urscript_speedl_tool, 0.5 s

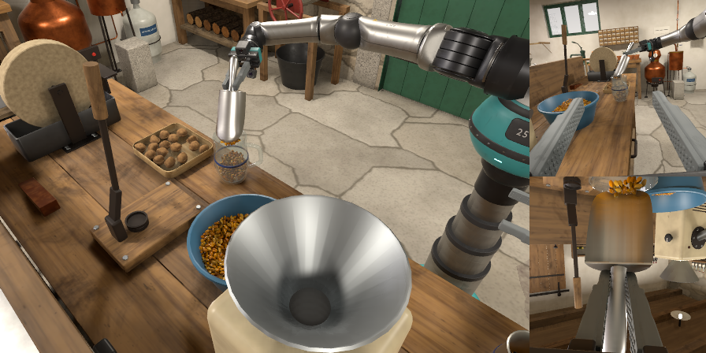R -92 461 865, -28 19 -94, 95 -9 -30, 17. L 423 483 444, -81 -7 58, 58 -1 81, 80. Camera 723, -1 67 74, 100 1 0

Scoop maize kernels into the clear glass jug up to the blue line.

speedl(in_tool([-0.084, 0.009, 0.017, -0.01, 0.27, -0.03]), a=5) # right
rq_move(255) # right
speedl(in_tool([0.000, 0.000, 0.000, 0.00, 0.00, 0.00]), a=5) # left
rq_move(0) # left
